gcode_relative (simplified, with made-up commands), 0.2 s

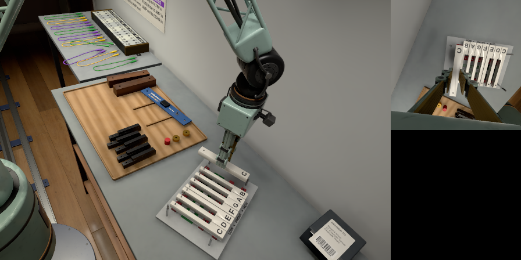R 626 -325 121, -1 3 -100, -96 -27 0, 22. Base. Camera 142 -604 732, 55 48 -69, 74 -66 13

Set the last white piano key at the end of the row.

G91 G1 X3.7 Y-16.4 Z-15.0 A0.0 B0.0 C0.0 S13.0
